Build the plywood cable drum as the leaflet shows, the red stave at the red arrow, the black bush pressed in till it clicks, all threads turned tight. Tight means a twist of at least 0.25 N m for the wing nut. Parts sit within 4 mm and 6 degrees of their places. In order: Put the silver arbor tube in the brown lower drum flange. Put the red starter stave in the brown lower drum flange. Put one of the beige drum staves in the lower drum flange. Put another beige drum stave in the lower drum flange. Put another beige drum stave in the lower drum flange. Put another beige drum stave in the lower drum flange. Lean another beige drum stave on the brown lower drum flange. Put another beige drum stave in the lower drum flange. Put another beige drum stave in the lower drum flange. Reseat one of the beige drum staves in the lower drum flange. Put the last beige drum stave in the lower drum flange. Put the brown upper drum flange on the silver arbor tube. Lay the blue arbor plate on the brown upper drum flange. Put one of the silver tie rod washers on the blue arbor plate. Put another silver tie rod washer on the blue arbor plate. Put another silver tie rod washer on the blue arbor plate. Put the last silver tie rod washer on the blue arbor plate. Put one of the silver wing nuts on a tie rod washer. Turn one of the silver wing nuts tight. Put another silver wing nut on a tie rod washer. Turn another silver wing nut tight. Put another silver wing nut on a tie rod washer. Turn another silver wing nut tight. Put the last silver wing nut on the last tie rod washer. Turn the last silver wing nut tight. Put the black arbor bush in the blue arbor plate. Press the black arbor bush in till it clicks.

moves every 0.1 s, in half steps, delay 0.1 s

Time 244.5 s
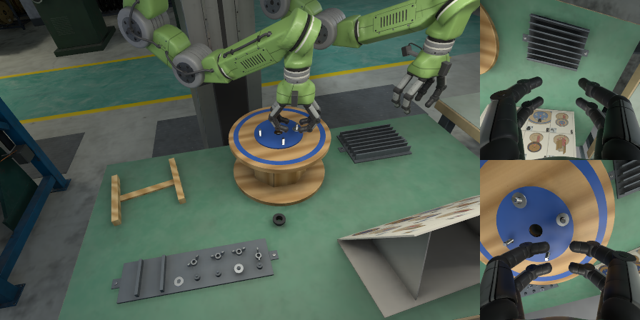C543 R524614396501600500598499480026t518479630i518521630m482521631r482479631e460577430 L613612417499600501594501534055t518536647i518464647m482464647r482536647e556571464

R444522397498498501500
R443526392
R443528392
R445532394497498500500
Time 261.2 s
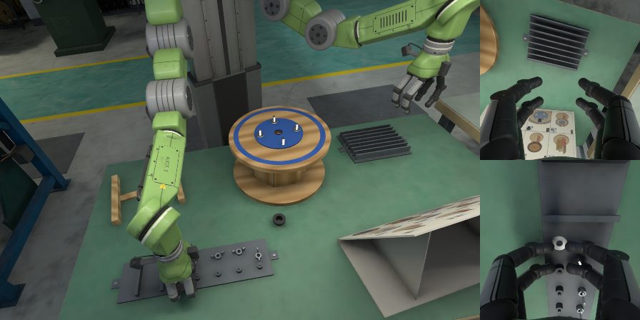C543 R452662320500600501482499598013t518485630i518515631m482516629r482486630e450580394 L613612417499600501594501534055t518536647i518464647m482464647r482536647e557572464

Rt500509494i500486491m500485492r500514491
Rt500509495i500487492m500486493r500514492
Rt500496503i500507504m500503503r500497502
Rm500506506r500494504
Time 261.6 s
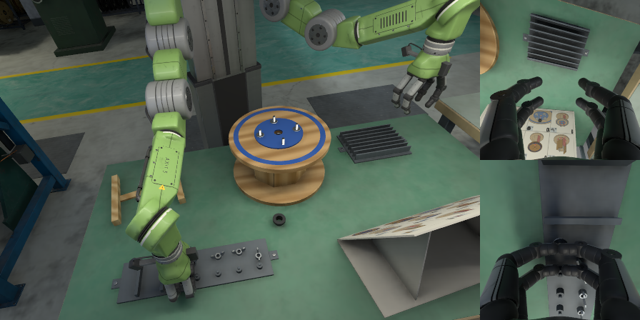C543 R451663319500600501482499598000t518491627i518506625m482507625r482493626e450580394 L613612417499600501594500534055t518536647i518464647m482464647r482536647e556572464

Rm500510507r500490506
Ri500504502m500509505
Rm500507504r500499500
Rm500506504r500501499
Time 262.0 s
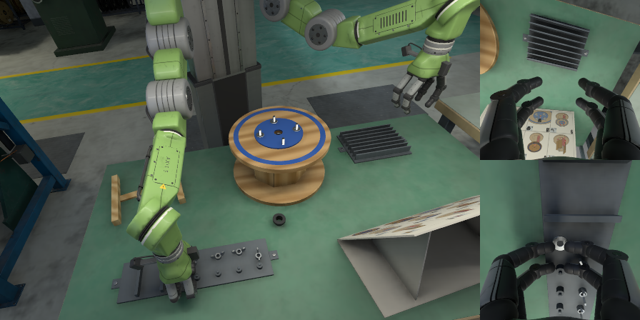C543 R452662319500600501482499598012t518486630i518514630m482514630r482484632e450580394 L613612417499600501594501534055t518536647i518464647m482464647r482536647e557572464

hold
Rm500505503
R499498506
R499492506e499496506
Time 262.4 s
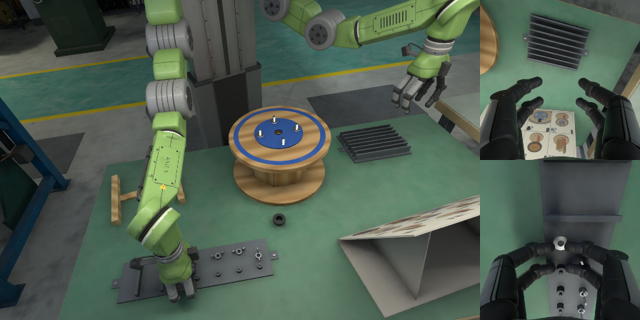C543 R452662319500600501482499598012t518486630i518514630m482515632r482485631e450580394 L613612417499600501594500534055t518536647i518464647m482464647r482536647e557572464

R498486504e499494506
R498480501m500499499e501492504
R500476503m500496497e501494504 Le502502499
R500470503
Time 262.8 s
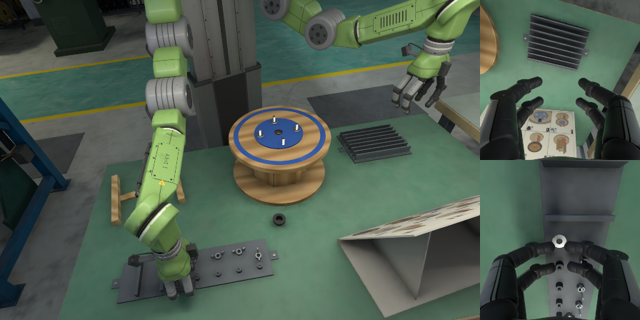C543 R452658320500600500482500598012t518486630i518514630m482517632r482485631e450579395 L613612417499600501594500534055t518536647i518464647m482464647r482536647e556572464

R498470501
R500474500
R501486502
hold
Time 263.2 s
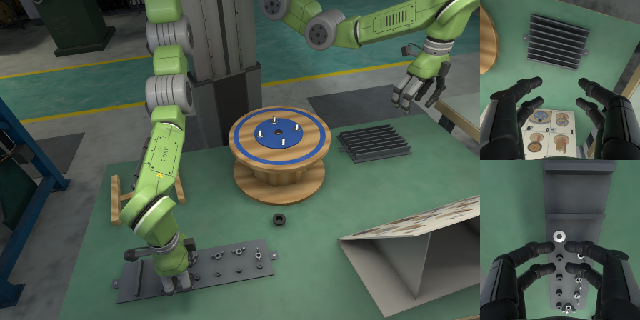C543 R452654320500600500482500598012t518486630i518514630m482515631r482485631e450578396 L613612417499600501594500534055t518536647i518464647m482464647r482536647e556572464

R498498501
hold
hold
R500516500500510490500t500498500i500502500m500501500r500499500
R500532500501518482500t500495500i500505500m500505500r500495500
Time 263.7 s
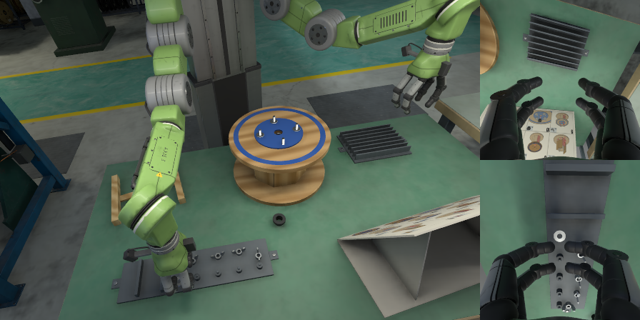C543 R452654319501600500483500598012t518486630i518514630m482515631r482485631e449578395 L613612417499600501594500534055t518536647i518464647m482464647r482536647e556572464

R498534501501516484500
R499526498498510491500
R498522501m500501500
R498518501
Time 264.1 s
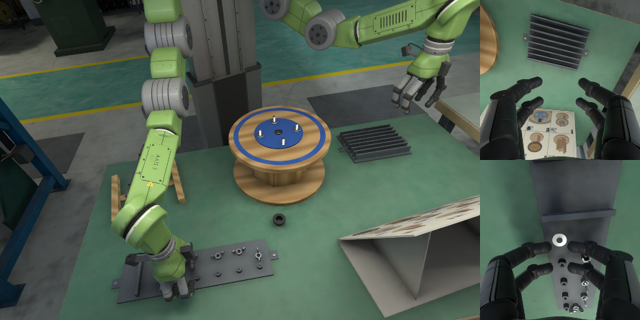C543 R452661319510599500493501600022t518481630i518519630m482519631r482481631e448580394 L613612417499600501594500534055t518536647i518464647m482464647r482536647e556572464

R500512503500500500500
hold
hold
R500502503i500501501
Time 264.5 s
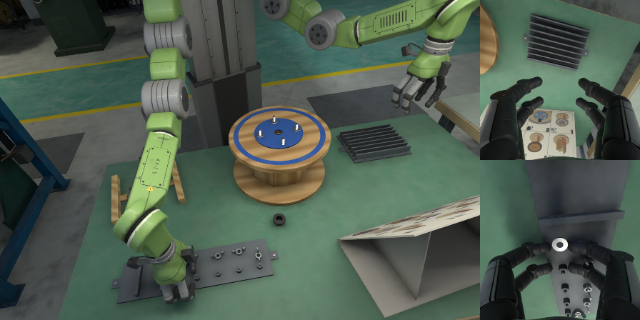C543 R452663319510599500493501600022t518481630i518519630m482519631r482480631e448580393 L613612417499600501594500534055t518536647i518464647m482464647r482536647e556572464

Rt500499501
R500504503
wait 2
Rt500505501i500496501m500495500r500505500
hold
Rt500499500i500500501m500499499r500501499
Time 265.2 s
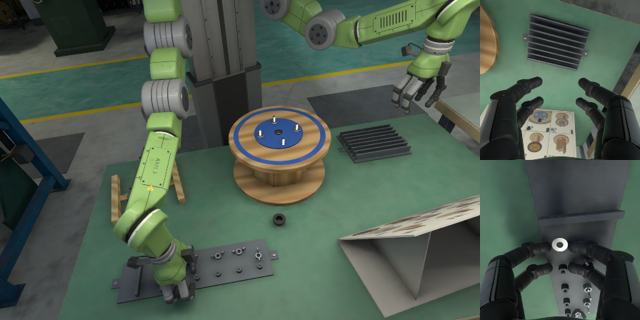C543 R452663319510599500493501600018t518483631i518517630m482518631r482482631e448580393 L613612417499600501594500534055t518536647i518464647m482464647r482536647e557572464

R500504503t500505496i500489494m500489494r500510494
Rt500512492i500481488m500482488r500518488
Rt500516491i500477486m500478486r500521487
Rt500515491i500478486m500480488r500514492
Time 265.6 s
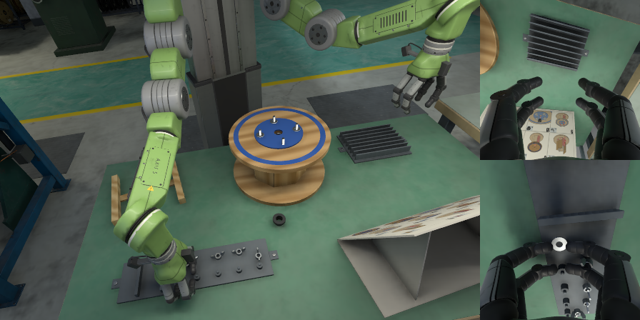C543 R452663319510599501493500600016t518484630i518516630m482513628r482492625e447580393 L613612417499600501594500534055t518536647i518464647m482464647r482536647e557572464

Rt500513492i500480488m500486492r500504499
Rt500510494i500484491m500491496r500500502
Rt500508496i500487494m500494498r500497504
Rt500506497i500490495m500498500r500494504
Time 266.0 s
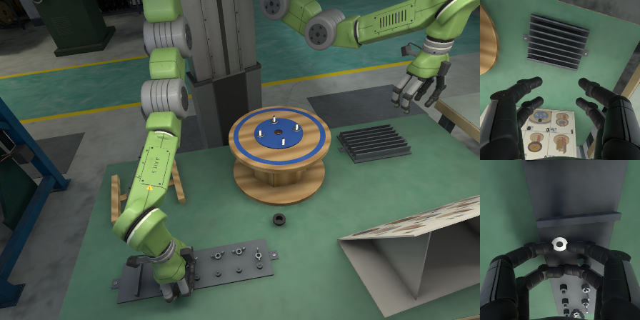C543 R452663320510599500492500600016t518484630i518516630m482511628r482497624e447580393 L613612417499600501594500534055t518536647i518464647m482464647r482536647e557572463

R503500498t500503498i500494497m500501501r500492504
R503492498t500502499i500495498m500503502r500492503
R504484499i500497498m500503502
R503480500t500501499r500495502
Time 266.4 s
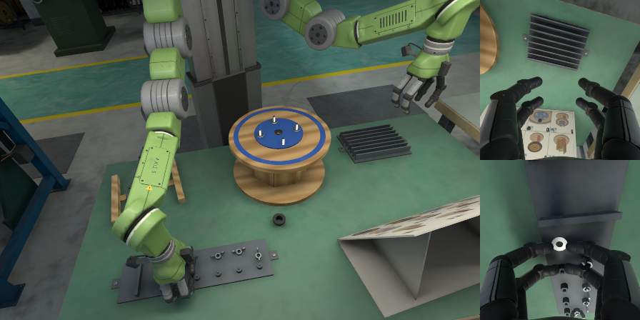C543 R452662319511599500493500600016t518484630i518516630m482515630r482489628e448580394 L613612417499600501594500534055t518536647i518464647m482464647r482536647e557572464

R501474502t500502499m500498499r500498501
R501472504t500503499i500495498m500496498r500501500
R500468503i500496498
R498470504t500504498i500494498m500497499r500502500
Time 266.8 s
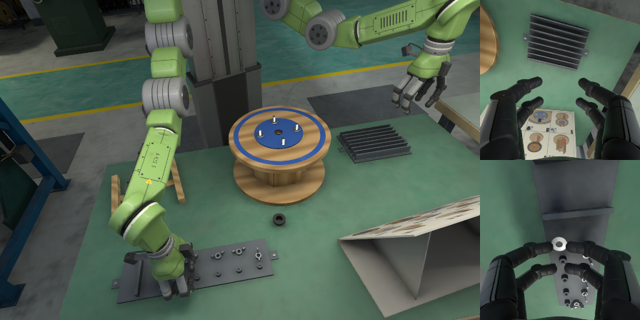C543 R453656319510599500493501600016t518483631i518516630m482512629r482488629e448579395 L613612417499600501594500534055t518536647i518464647m482464647r482536647e556572464

R498476501
Ri500495498
Ri500495498
Ri500496498m500501500r500499500
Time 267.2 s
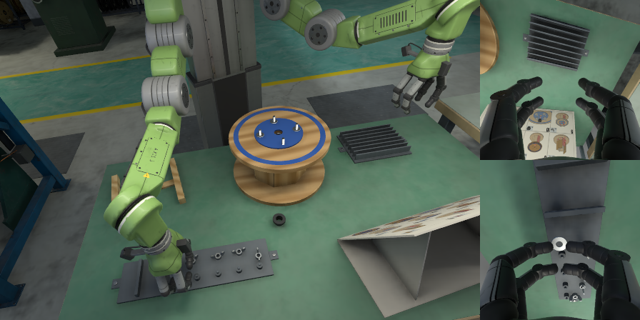C543 R452653319510599500493501600016t518484631i518516630m482511629r482489629e448579396 L613612417499600501594500534055t518536647i518464647m482464647r482536647e557572464

Rt500503499i500496499m500501501
R500488503
R504472505
R515456514
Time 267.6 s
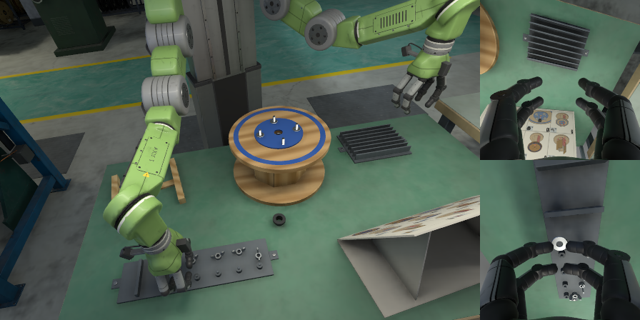C543 R453651319510599500493501600016t518484631i518516631m482512629r482488629e448578396 L613612417499600501594500534055t518536647i518464647m482464647r482536647e556572464

R533448530
R553446550501500502500
R574448567r500500501
R585452576502500503500m500501500r500499501
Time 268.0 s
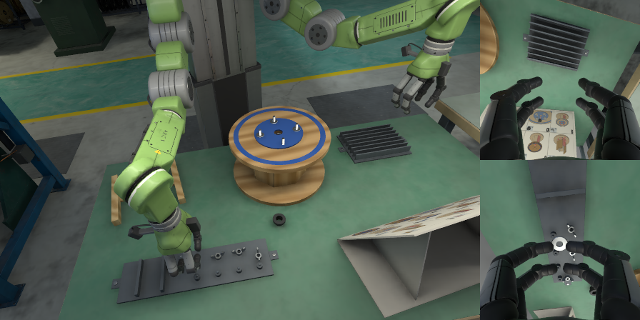C543 R463640328510600500493501600016t518484631i518516631m482512629r482488629e451579406 L613612417499600501594500534055t518536647i518464647m482464647r482536647e556572464

R589456581501500504500t500502499i500497498
R589458581501500504500
R588460584502500503500i500497499
R587460585502500503500i500497499
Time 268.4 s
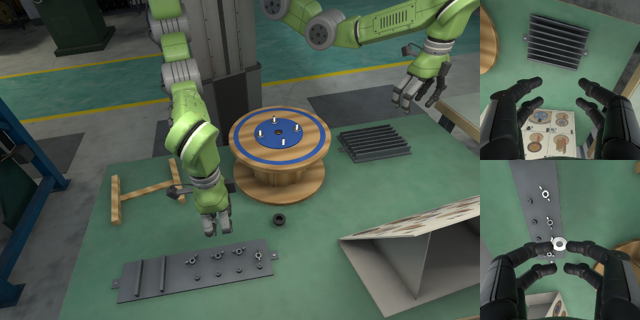C543 R481631345506600499493501600016t518484631i518516631m482513629r482487630e455579418 L613612417499600501594500534055t518536647i518464647m482464647r482536647e557572464

R585462586502500503500m500499500
R583462590502500503500t500504499i500495498m500498500r500501500
R581464594502500503500t500504498r500502499
R580466595502500503500
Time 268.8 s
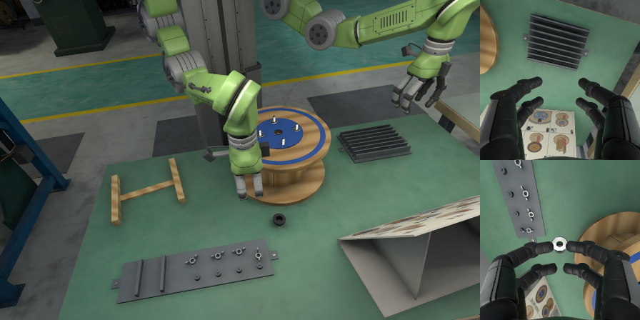C543 R499623363503600499493501600016t518484631i518516631m482511629r482488629e456577426 L613612417499600501594500534055t518536647i518464647m482464647r482536647e557572464

R580468595t500503498r500501500
R577470595502500503500i500496498m500501500r500499501
R572472591t500502499
R566480583m500502501r500498501
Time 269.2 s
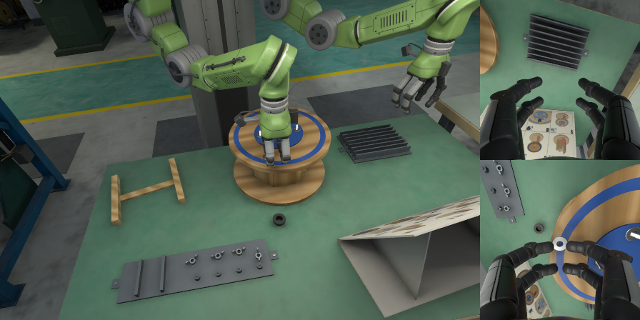C543 R515617382500600499493501600016t518484631i518516631m482511629r482488630e458575430 L613612417499600501594500534055t518536647i518464647m482464647r482536647e557572464

R556486573i500497498
R545494559502498499500
R533498543i500497499
R520500530
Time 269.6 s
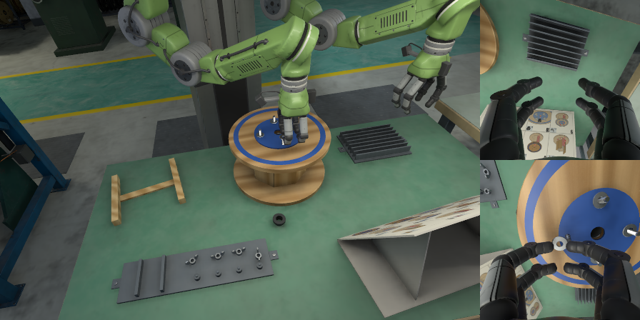C543 R525615394500600499493501600016t518484631i518516631m482513630r482487630e461575430 L613612417499600501594500534055t518536647i518464647m482464647r482536647e557572464

R509500516
R502500506t500501499m500501500
R500500503
hold
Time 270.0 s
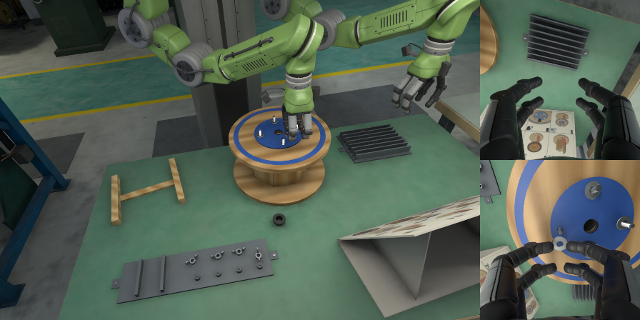C543 R527615396500600500493500600016t518484631i518516631m482513630r482487630e461575430 L613612417499600501594501534055t518536647i518464647m482464647r482536647e557572464

hold
Rt500503499i500496498m500499499r500501499
Ri500495498m500498499
hold
Rr500501500
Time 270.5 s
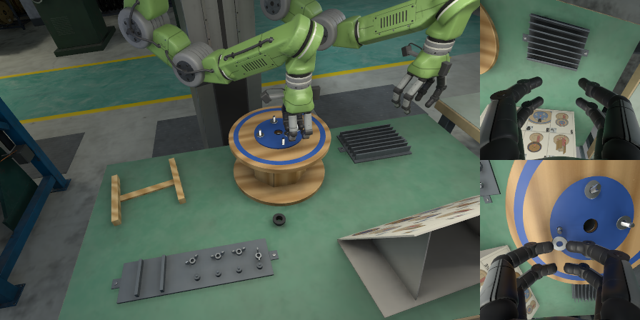C543 R527615396501600500493500600016t518484631i518516631m482512630r482488629e461575430 L613612417499600501594501534055t518536647i518464647m482464647r482536647e557572464

hold
Ri500496498
Rm500501500r500499500
Ri500497498
Rt500502499
R496500501r500499501
Ri500497499
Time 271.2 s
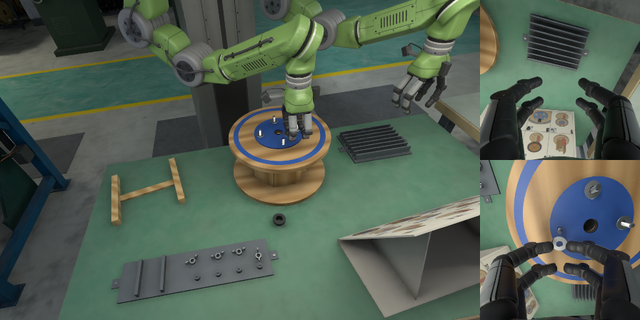C543 R527615396501600500493500600016t518484631i518516631m482513630r482487630e461575430 L613612417499600501594501534055t518536647i518464647m482464647r482536647e557572464

hold
hold
R488504501
R480510500
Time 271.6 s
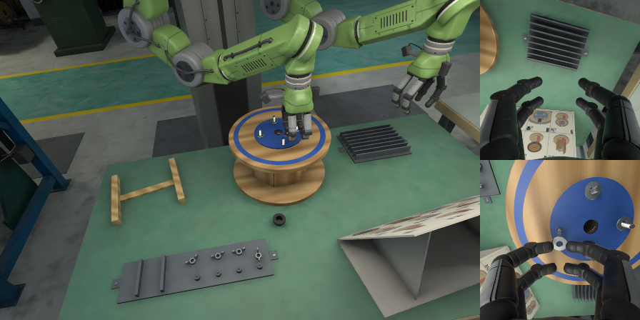C543 R527615396501600500493500600016t518484631i518516631m482513630r482487630e460576431 L613612417499600501594501534055t518536647i518464647m482464647r482536647e557572464

R483514500
R490514500
R496514501m500501501
R498512501
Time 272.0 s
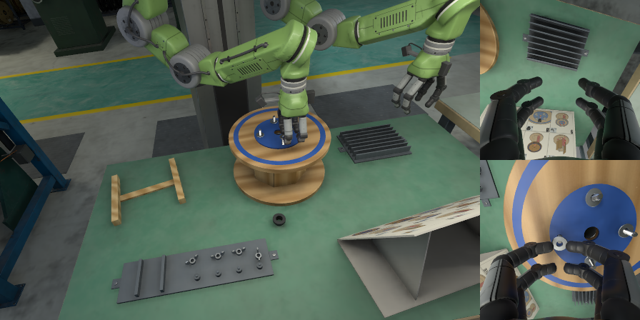C543 R524618396501600500493500600016t518484631i518516631m482513630r482487630e458578432 L613612417499600501594501534055t518536647i518464647m482464647r482536647e557572464

R498506501
R498502501
hold
hold
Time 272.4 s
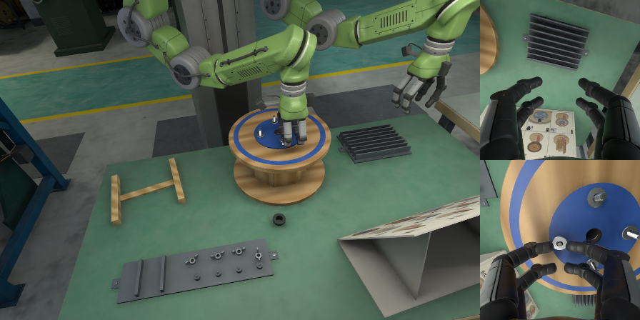C543 R524620396500600500493500600016t518484631i518516631m482513630r482487630e458578432 L613612417499600501594501534055t518536647i518464647m482464647r482536647e557572464

R498506501
R498514501
R498516501
R497514500
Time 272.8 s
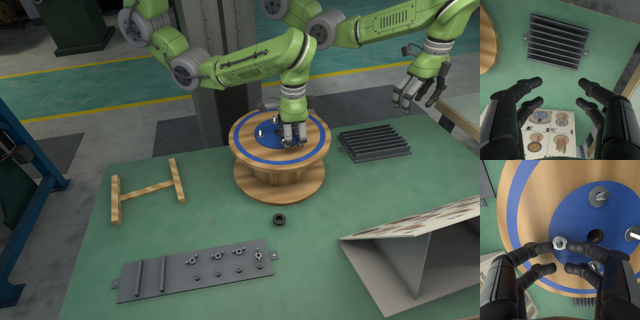C543 R524622396500600500493500600016t518484631i518516631m482513630r482487630e458579432 L613612417499600501594501534055t518536647i518464647m482464647r482536647e557572464

R498508501
hold
R498500501
Ri500498499
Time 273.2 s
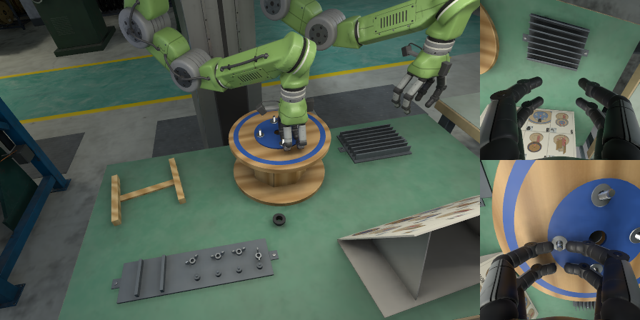C543 R524623396500600500493500600015t518484631i518516631m482513630r482487630e458580432 L613612417499600501594501534055t518536647i518464647m482464647r482536647e557572464

Rt500501499
Rt500501500i500499500
Rt500499500i500501500
Rt500498500i500502500m500502500r500498500
Rt500497500i500503500m500503500r500497500
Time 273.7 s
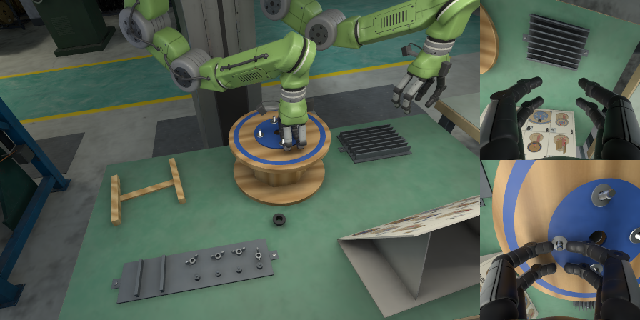C543 R524623396500600500493500600017t518484631i518516631m482514630r482486630e458580432 L613612417499600501594501534055t518536647i518464647m482464647r482536647e557572464

Rt500497500i500503500m500504500r500496500
Rt500495500i500506500m500506500r500494500
Rt500495500
Rt500497500i500503500
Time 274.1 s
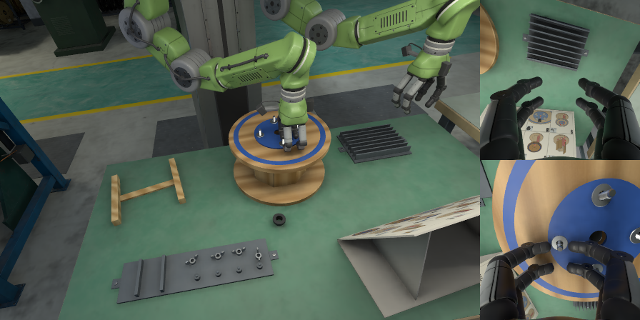C543 R524623396500600500493500600027t518478631i518521631m482520630r482481630e458580432 L613612417499600501594501534055t518536647i518464647m482464647r482536647e557572464

Rt500500499
Rt500501500r500499500
hold
R498496501t500501500
R498484501
R497472502i500499500
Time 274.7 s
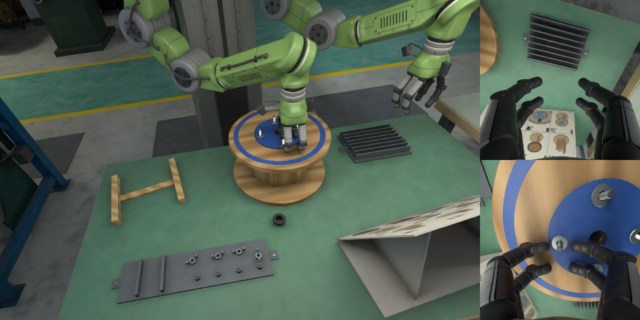C543 R524623396500600500493500600027t518479631i518522631m482521631r482479631e458580432 L613612417499600501594501534055t518536647i518464647m482464647r482536647e557572464

R497468502
R498474501
R497484500
hold
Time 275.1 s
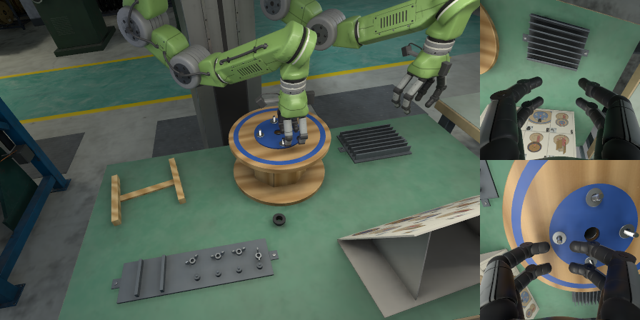C543 R524617396501600500493500600026t518479631i518521631m482521631r482479631e459577431 L613612417499600501594501534055t518536647i518464647m482464647r482536647e557572464

hold
hold
Rt500498502i500502502m500502502r500498502
Rt500488511i500513511m500513511r500487511
Rt500469517i500532517m500532517r500468517
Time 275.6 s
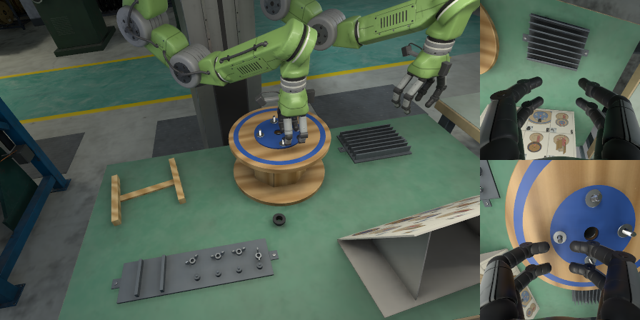C543 R524617396501600500493500600034t518475635i518525635m482525635r482475635e459577431 L613612417499600501594501534055t518536647i518464647m482464647r482536647e557572464

Rt500458513i500540513m500541513r500460513
Rt500466505i500534505m500535505r500465505
Rt500477499i500523499m500524499r500476499
hold
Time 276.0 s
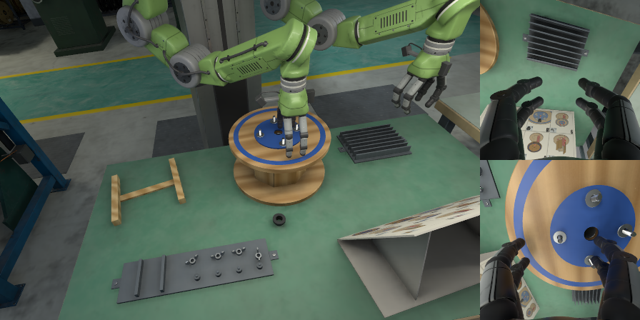C543 R524617396501600500493500600121t518431648i518568648m482569647r482431648e459577431 L613612417499600501594501534055t518536647i518464647m482464647r482536647e557572464

hold
hold
R498484501i500501500
R498470501
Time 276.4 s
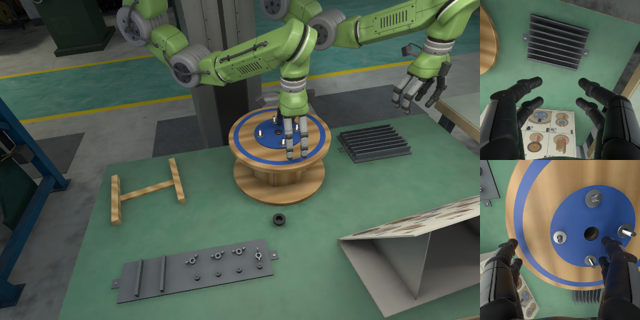C543 R524616396501600500493500600126t518426647i518574647m482574646r482426646e459576431 L613612417499600501594501534055t518536647i518464647m482464647r482536647e557572464

R498464501
R497470502
R497480502
R498490501
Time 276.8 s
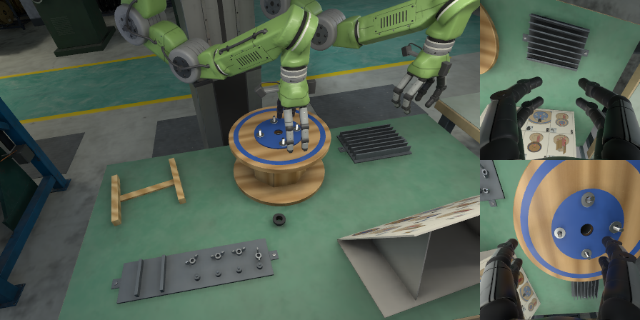C543 R524610396501600500493500600126t518426647i518574647m482574646r482426646e459572431 L613612417499600501594501534055t518536647i518464647m482464647r482536647e557572464

hold
hold
hold
B496500500
B485500500
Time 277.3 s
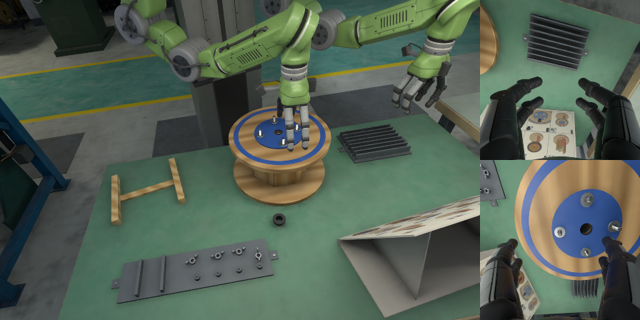C543 R524610396500600500493500600126t518426647i518574647m482574646r482426646e459572431 L613612417499600501594501534055t518536647i518464647m482464647r482536647e556572464

R495498504500500500500 B473500500
B469499500
B477499500
hold
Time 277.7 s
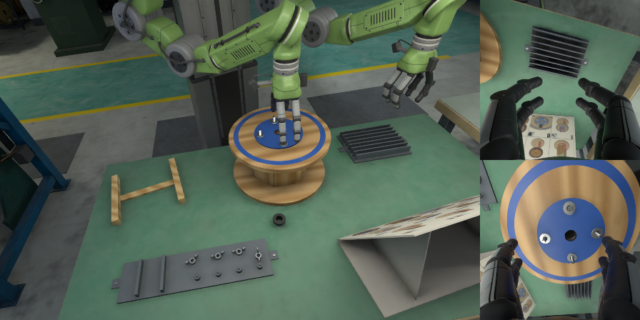C543 R518609408501600499493501600126t518426647i518574647m482574646r482426646e454572441 L608611429499600500594500534055t518536647i518464647m482464647r482536647e551572474

hold
hold
hold
hold
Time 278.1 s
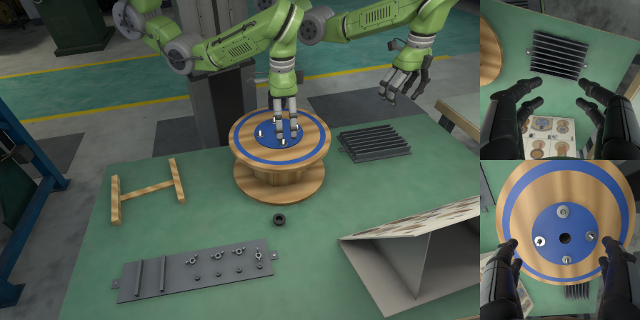C543 R520610405500600500493500600126t518426647i518574647m482574646r482426646e455572441 L609612426499600501594501534055t518536647i518464647m482464647r482536647e552572473

hold
hold
hold
hold
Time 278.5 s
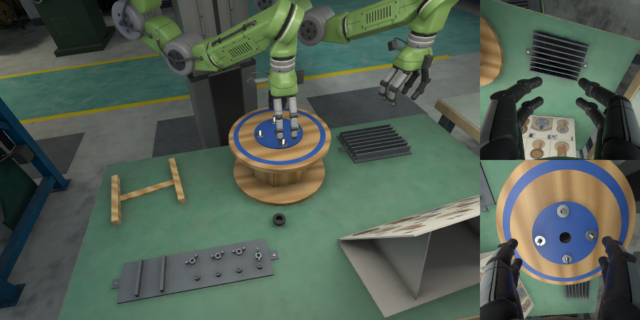C543 R518609407501600499493501600126t518426647i518574647m482574646r482426646e454572441 L608611429499600500594500534055t518536647i518464647m482464647r482536647e551572474

R502502493
Rt500503500i500498500m500497500r500503500 L499502496500502500500t500502500i500498500m500498500r500502500
R492500493t500508500i500492500m500492500r500508500 L489506498500512500500
R486500488500498500500t500512500i500488500m500488500r500512500 L476512498500524503500i500498500m500498500r500502500e488498507
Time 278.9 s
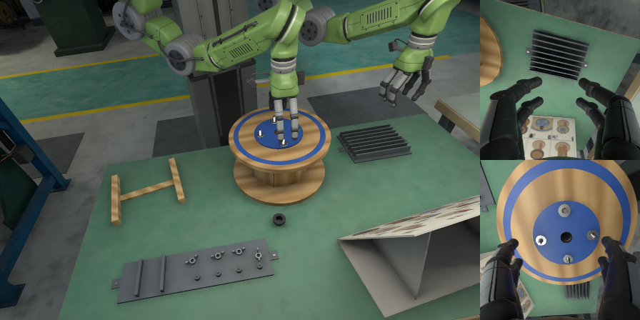C543 R519610405500600500493500600125t518430647i518571647m482570647r482430647e454572441 L608613427499600501595501531057t518537647i518463647m482463647r482537647e551572474

R479500479499496498500t500510500i500489500m500488500r500512500e499500498 L464522492498540507500e486494505
R474502469499496498500t500508500i500490500m500489500r500511500 L458532487497552512500
R470504457500496500500t500505500i500490500m500489500r500511500 L454536482495556516500
R469506449500494500500t500505500i500490500m500488500r500512500 L454536482493558523500
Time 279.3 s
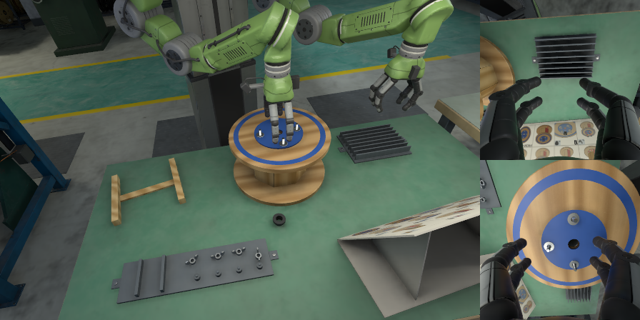C543 R514610399501600500490500599099t518442647i518556647m482555647r482445647e453572440 L599618425491600500600509497059t518538647i518462647m482462647r482538647e549571475

R465506441498492501500t500506500i500490500m500488500r500511500 L457536483491556527500
R460508437498492501500t500507500i500490500m500488500r500512500 L458536484487554530500
R456508435498492501500t500508500i500489500m500488500r500512500 L458534484483552530500
R455510434500492500500t500508500i500489500m500488500r500512500 L458532487479552531500
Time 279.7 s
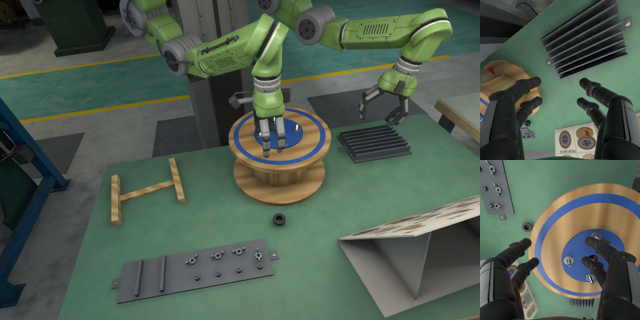C543 R506612386500600500484500599078t518450647i518544647m482541647r482459647e453571438 L590626421470595500586527457059t518538647i518462647m482462647r482538647e551571472

R455510434499492498500t500509500i500489500m500488500r500512500 L458532487476550531500
R454512432497492500500t500509500i500488500m500488500r500512500 L459534486476550531500
R456514433498492501500t500509500i500488500m500488500r500512500 L460534483473548531500
R458516431498492501500t500511500i500487500m500487500r500513500 L458536484469546529500
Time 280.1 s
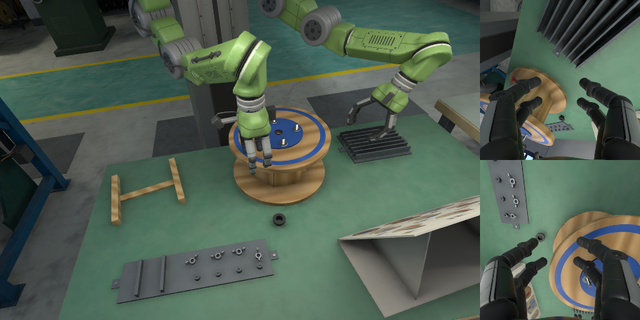C543 R497615371501600501478500598053t518461647i518530647m482526647r482473647e454572432 L581633417449586499557533425059t518538647i518462647m482462647r482538647e556571469

R459522436498494501500t500512500i500487500m500493500r500507500 L456536485465546527500
R459528439497494500500t500513500i500493500m500494500r500506500 L455536484463546523500
R460534440497494500500t500514499i500493499m500496499r500504499 L456534485463542518500
R461538442497494500500t500504499i500493498m500494499r500506499 L458532487464538512500
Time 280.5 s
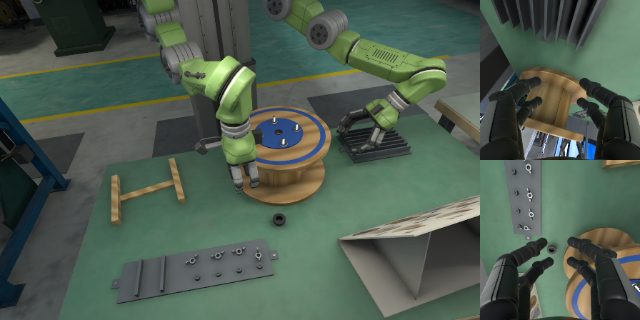C543 R488621358501600501473500596025t518477647i518519647m482518647r482482647e454573425 L571641414434575499523518404059t518538647i518462647m482462647r482538647e558573465

R465542444498494501500t500513495i500477491m500479492r500521492 L464526489470530507500
R465546444t500504500i500499500m500500501r500500501 L471520492477522503500
R466546445497496500500t500509498i500492497m500491497r500509497 L484512495486514501500
R467546447497496500500t500498502i500511504m500509503r500491503 L492504499493508500500
